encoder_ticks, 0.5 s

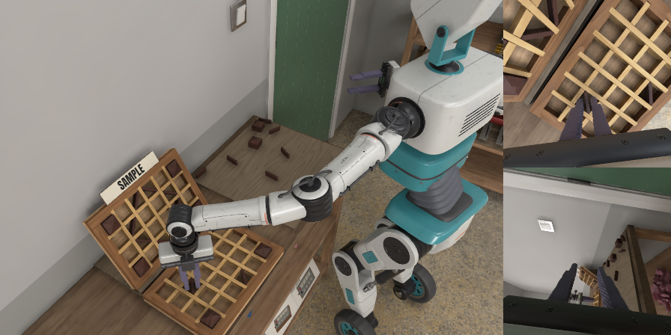R joints -5 46 -11 123 -61 35 -162, 420 -86 195, 42 91 0, 1 0 -100, 45. L joints 107 101 -117 50 -86 80 -78, 180 791 43, 0 0 -100, -45 -89 0, 18. Torso joints 329. Base. Camera -425 1073 1070, 57 -46 -68, -63 -78 0
1985,2571,1920,3450,1351,2450,207,45,3264,3201,716,2615,1073,2959,1160,18,329,0,0,2048

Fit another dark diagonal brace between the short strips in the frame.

1986,2571,1920,3450,1351,2450,208,45,3261,3201,726,2614,1069,2965,1159,0,329,0,0,2048
